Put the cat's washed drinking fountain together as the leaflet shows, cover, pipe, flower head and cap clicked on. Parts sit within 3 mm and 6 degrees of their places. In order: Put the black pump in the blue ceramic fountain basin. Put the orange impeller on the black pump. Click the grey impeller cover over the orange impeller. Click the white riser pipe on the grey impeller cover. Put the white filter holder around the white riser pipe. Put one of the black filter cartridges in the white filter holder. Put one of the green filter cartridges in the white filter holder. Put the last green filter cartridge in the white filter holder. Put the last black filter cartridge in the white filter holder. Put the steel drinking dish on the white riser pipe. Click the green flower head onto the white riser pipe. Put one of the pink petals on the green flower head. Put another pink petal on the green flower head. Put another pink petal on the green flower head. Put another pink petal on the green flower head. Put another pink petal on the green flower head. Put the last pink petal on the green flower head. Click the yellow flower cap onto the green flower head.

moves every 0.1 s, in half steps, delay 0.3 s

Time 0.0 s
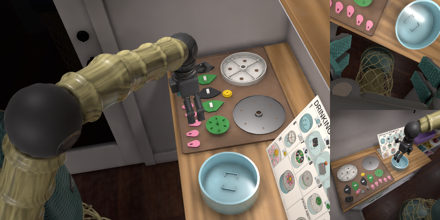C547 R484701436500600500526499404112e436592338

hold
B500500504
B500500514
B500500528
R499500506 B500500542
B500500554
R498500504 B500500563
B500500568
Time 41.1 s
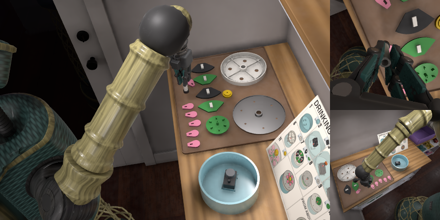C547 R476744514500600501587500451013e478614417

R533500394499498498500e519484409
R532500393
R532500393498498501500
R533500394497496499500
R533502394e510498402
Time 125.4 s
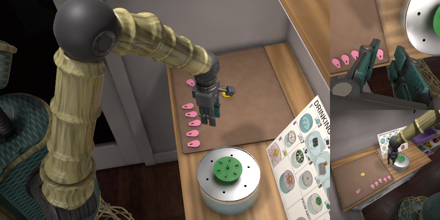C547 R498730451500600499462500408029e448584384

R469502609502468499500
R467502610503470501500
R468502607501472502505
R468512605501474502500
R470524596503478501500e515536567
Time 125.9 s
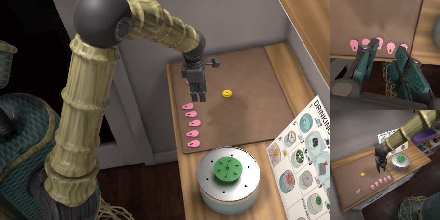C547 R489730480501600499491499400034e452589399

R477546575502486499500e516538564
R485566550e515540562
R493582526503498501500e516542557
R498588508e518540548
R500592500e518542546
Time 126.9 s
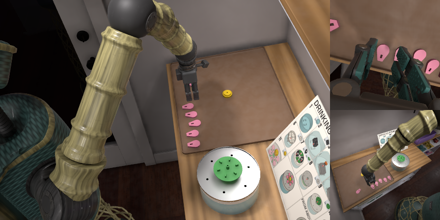C547 R481760507500600500511500401039e459609431

R500500500
hold
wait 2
R500510500
R502524499
R503538501
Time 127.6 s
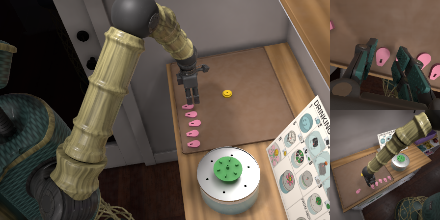C547 R481764507500600500511500401039e460612435

R503542501
R500538500
R497528499
R497514499
hold
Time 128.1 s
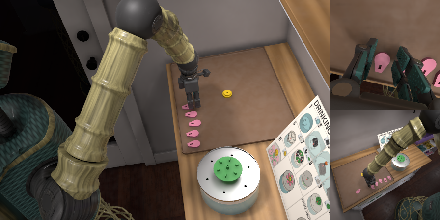C547 R482771507500600500511500401039e461617438

hold
R500500500498500501461
hold
hold
hold
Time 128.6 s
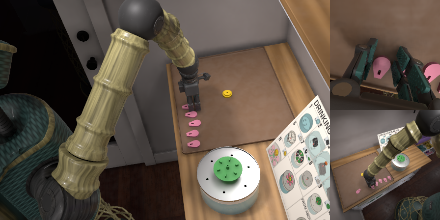C547 R481775507500600500511500401039e462619441

hold
hold
R500484500
R500464500
R500434500e491462465
R499412498e487452451
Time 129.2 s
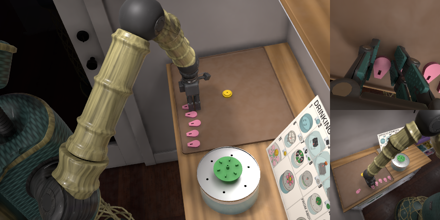C547 R481775507500600500511500401030e462619441

R501398497e484446443
R503394493e484446439
R511402476500500500500e489448433
R521416452e497452423
R534446425498498501500e512464420
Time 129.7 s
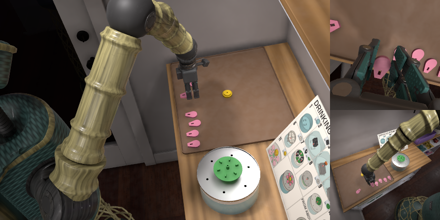C547 R482753507500600500511500401030e459609430

R543474409498496501500e522474421
R546494403498496501500e526482423
R546500403499496498500e523486425
R545500401499496498500e523488425
R545498398498496501500
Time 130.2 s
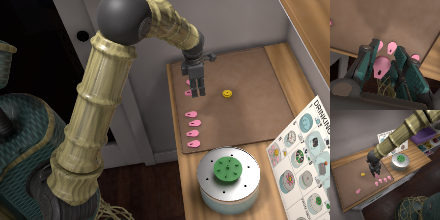C547 R490738489500600500512500401030e460597409

R545500398498494501500
R545502401497494499500
R546500403497496499500
R546498403497496499500e516500420
R545500401497494499500e517502417
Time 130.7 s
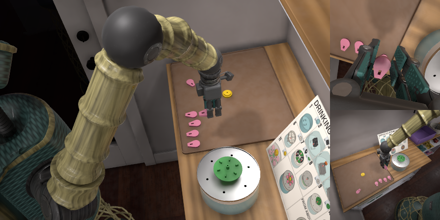C547 R502738461499600500517500401030e467594387

R547500400e511502419
R547498400499496498500
R545498401499496498500
R542500408497496499500
R540504416e508512435
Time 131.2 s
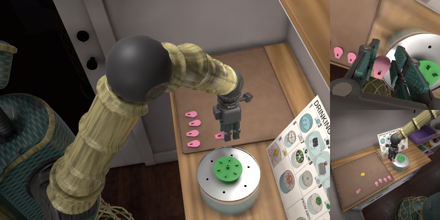C547 R515738434499600499521500402030e471594365

R530508440e508512454
R517510465e506506480
R507506486e502502496
Re501500502
R500498500500498500500
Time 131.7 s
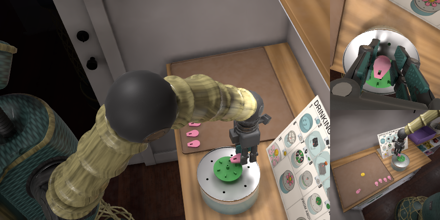C547 R524739413499600499524499403030e473597346

hold
hold
R499500503
hold
hold
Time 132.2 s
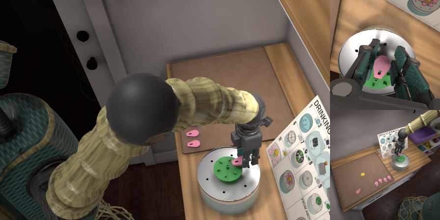C547 R525740411499600499524499403030e473597344

R500502500502502499500
R499506498
R497508499502502499500
R498508501
R500508500
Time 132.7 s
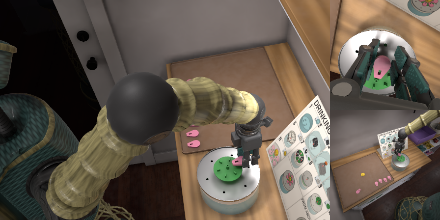C547 R525740412499600499524499403030e473597345

R500508500
hold
hold
hold
R498506501
